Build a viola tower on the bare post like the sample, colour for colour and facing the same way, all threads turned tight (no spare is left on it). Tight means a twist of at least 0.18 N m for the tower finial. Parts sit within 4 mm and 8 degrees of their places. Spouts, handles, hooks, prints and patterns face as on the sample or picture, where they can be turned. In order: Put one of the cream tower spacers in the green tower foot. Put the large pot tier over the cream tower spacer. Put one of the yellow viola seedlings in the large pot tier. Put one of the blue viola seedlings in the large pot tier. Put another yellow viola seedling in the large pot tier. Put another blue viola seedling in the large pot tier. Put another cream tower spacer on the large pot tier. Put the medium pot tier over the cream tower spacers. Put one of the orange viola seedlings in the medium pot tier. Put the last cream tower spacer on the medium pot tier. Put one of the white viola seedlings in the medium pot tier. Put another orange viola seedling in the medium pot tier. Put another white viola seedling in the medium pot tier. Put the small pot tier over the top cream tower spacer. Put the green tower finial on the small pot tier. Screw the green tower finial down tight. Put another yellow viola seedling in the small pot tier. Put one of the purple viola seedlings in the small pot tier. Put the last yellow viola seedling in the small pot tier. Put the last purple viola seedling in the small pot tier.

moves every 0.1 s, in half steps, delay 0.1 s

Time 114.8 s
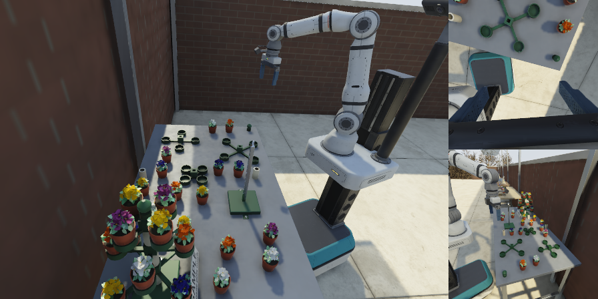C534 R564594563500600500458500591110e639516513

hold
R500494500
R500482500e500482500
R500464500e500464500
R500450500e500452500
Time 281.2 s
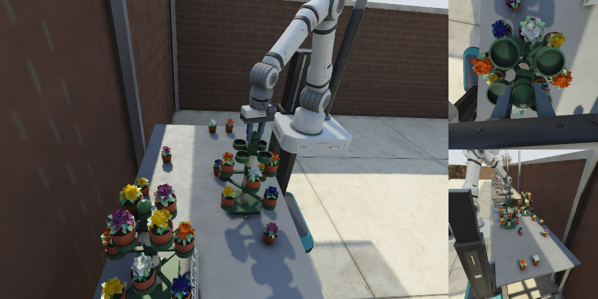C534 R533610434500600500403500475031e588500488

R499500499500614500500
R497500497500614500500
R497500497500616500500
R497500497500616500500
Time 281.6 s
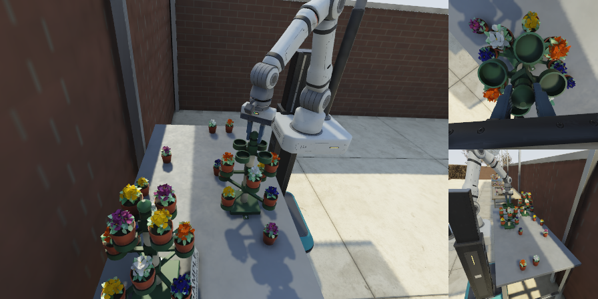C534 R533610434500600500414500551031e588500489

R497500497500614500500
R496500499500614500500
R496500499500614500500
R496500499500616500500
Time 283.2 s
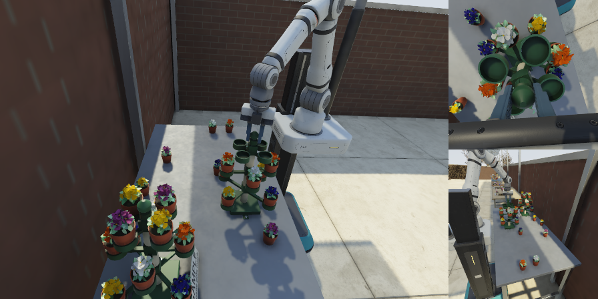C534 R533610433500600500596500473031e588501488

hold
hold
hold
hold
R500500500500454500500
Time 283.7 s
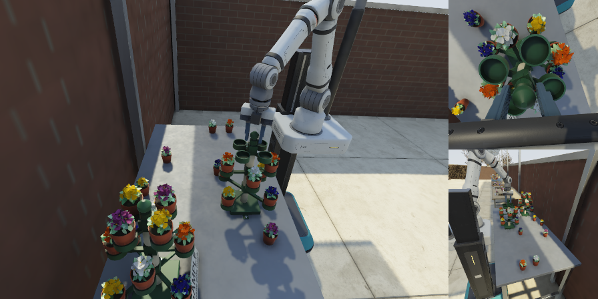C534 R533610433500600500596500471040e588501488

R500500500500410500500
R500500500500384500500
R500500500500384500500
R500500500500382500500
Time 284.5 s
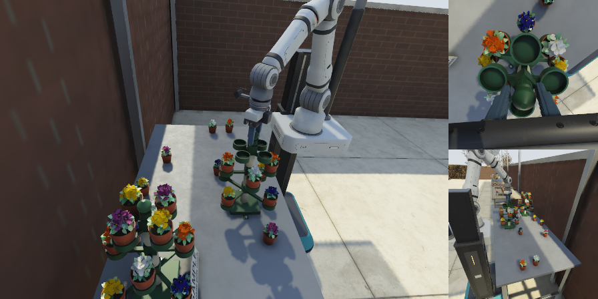C534 R533610433500600500535500594040e588501488

R500500500500384500500
R500500500500384500500
R500500500500382500500
R500500500500382500500
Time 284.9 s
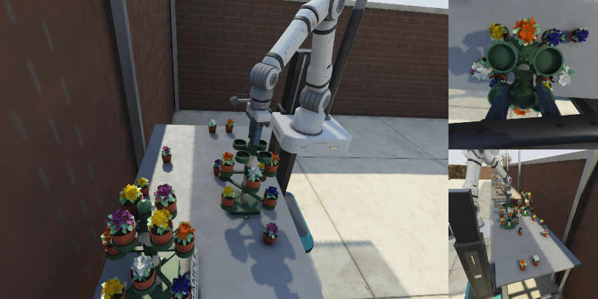C534 R533610433500600500466500594040e588501488

R500500500500382500500
R500500500500382500500
R500500500500382500500
R501500501500384500500
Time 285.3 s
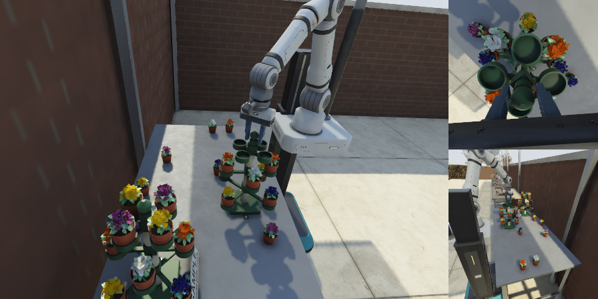C534 R533610433500600500408500539040e588501488

R500500500500384500500
R500498500500382500500
R500498500501382501500
R500500500500382500500
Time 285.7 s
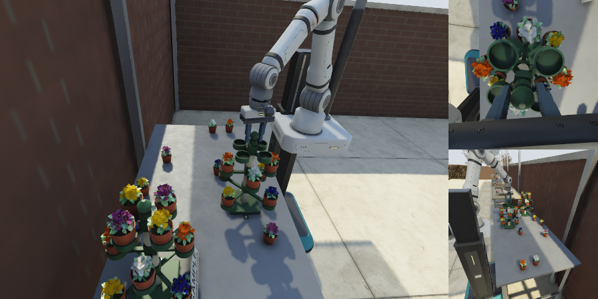C534 R533610433500600500408500461040e588501488

R500500500500382500500
R499500501500382500500
R500500500499382501500
R501500501500382500500
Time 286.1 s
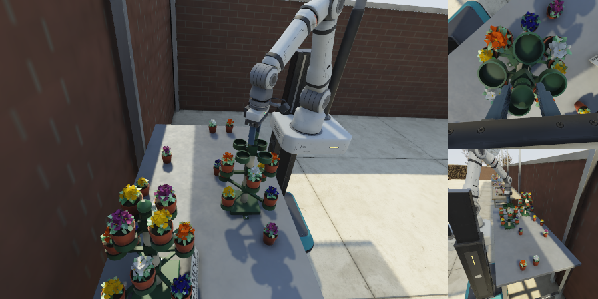C534 R533610433500600500465500406040e588501488

R500500500500390500485
R500500500500426500500
R500500500500466500500
R500500500500494500500
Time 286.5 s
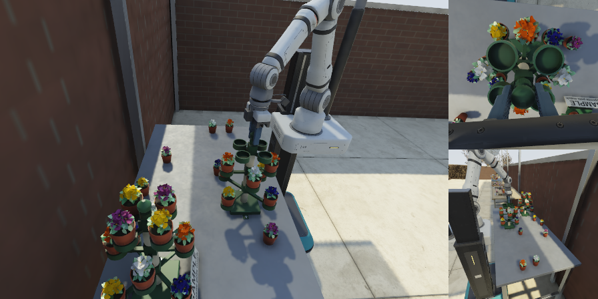C534 R533610433500600500528500404031e588501488

R500498500500510500500
R500498500500548500500
R500500500500586500500
R500500500500610500500
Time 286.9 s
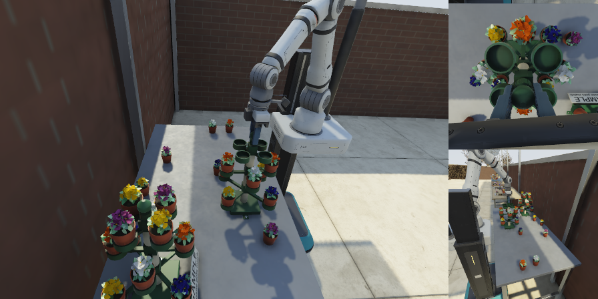C534 R533610433500600500509500400030e588501488

R500500500500614500500
R500500500500616500500
R500500500500616500500
R499500499500614500500
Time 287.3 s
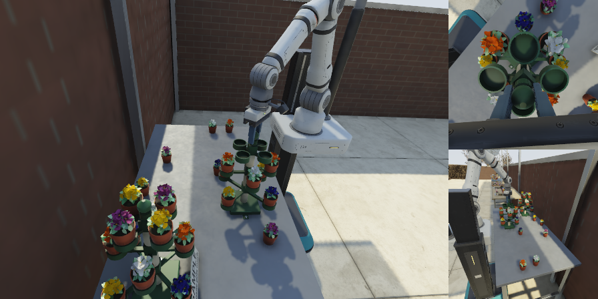C534 R533610433500600500435500424030e588501488

R499500499500614500500
R499500499500614500500
R499500499500616500500
R499500499500616500500
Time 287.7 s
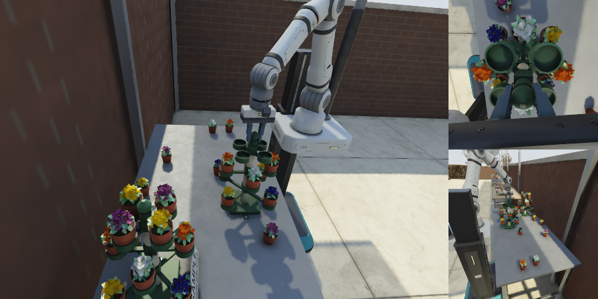C534 R533610434500600500400500492030e588501488

R499500499500616500500
R497500497500614500500
R497500497500614500500
R497500497500614500500
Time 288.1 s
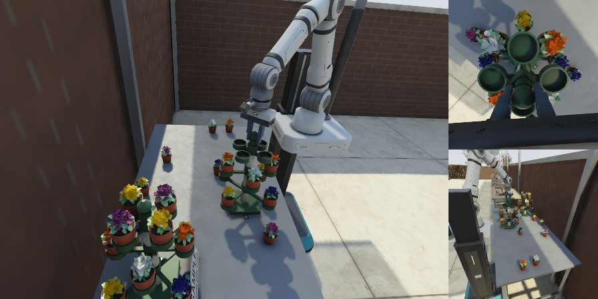C534 R533610433500600500424500565030e588501488

R496500499500616500500
R496500499500616500500
R496500499500614500500
R496500499500614500500
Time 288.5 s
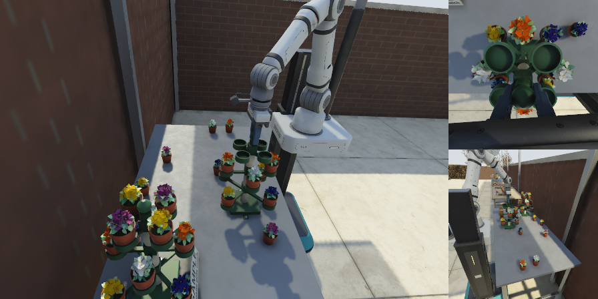C534 R533610433500600500494500600030e588501488

R497500500500614500500
R497500500500616500500
R497500500500616500500
R497500500500614500500
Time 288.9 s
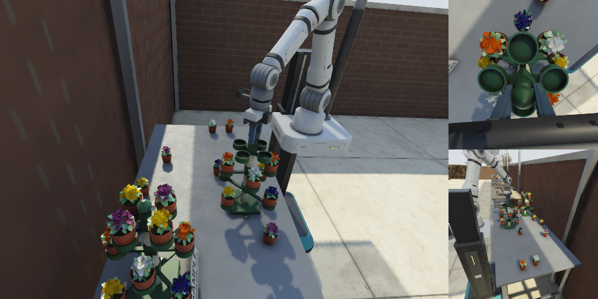C534 R533610433500600500567500575030e588501488

R497500500500614500500
R497500500500610500500
R499500501500602500500
R499500501500568500500
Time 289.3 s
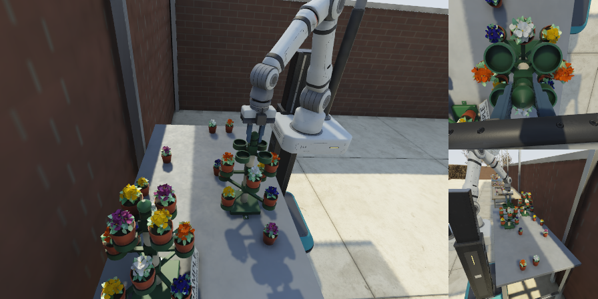C534 R533611433500600500600500507030e588501488

R499500501500534500510
R499500501500510500509
hold
R499500501500500500500
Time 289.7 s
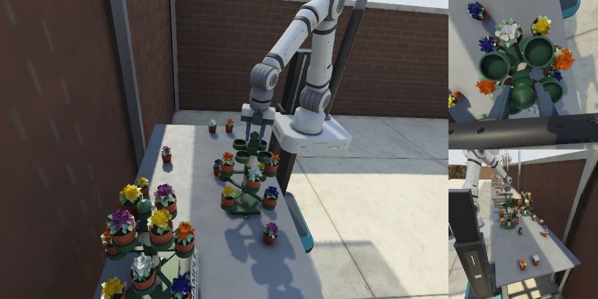C534 R533611433500600500599500484039e588501488

hold
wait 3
R500498500500456500500
R500498500500410500500
R500500500500384500500
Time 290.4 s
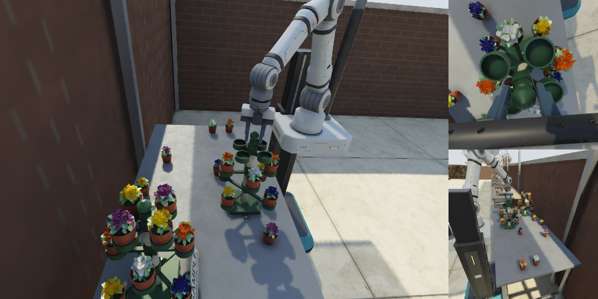C534 R533611433500600500600500493039e588501488

R500500500500384500500
R500500500500382500500
R500500500500382500500
R500500500500382500500
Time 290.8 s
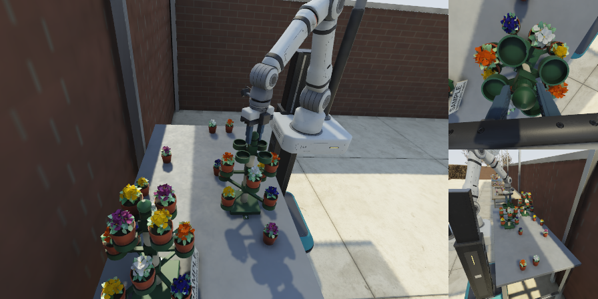C534 R533610433500600500575500567039e588501488

R500500500500382500500
R500500500500382500500
R500500500500384500500
R500500500500384500500
